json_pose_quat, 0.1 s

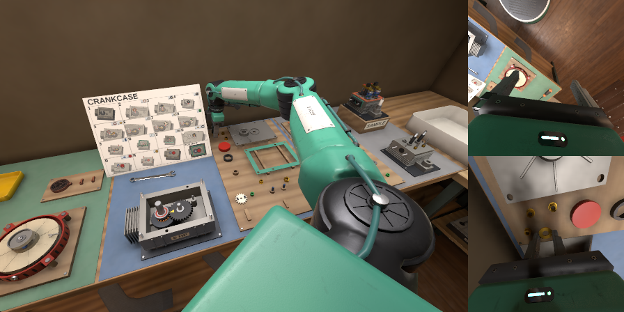R 690 -587 33, 6 10 -99, -86 52 0, 26. L 466 315 428, 0 0 -100, 0 100 0, 110. Base. Head -49 42. Camera 111 -64 598, 49 -55 -68, -75 -66 0
{"right": {"position": [0.690, -0.587, 0.033], "rotation": [0.051, -0.490, 0.870, 0.027], "gripper": 0.026}, "left": {"position": [0.466, 0.315, 0.428], "rotation": [0.001, 0.000, -1.000, -0.001], "gripper": 0.110}, "base": [0.000, 0.000, 0.000], "head": [-0.849, 0.739]}

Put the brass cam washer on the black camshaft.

{"right": {"position": [0.674, -0.586, 0.061], "gripper": 0.000}, "left": {"position": [0.465, 0.315, 0.428], "rotation": [0.001, 0.000, -1.000, 0.000]}, "head": [-0.847, 0.739]}
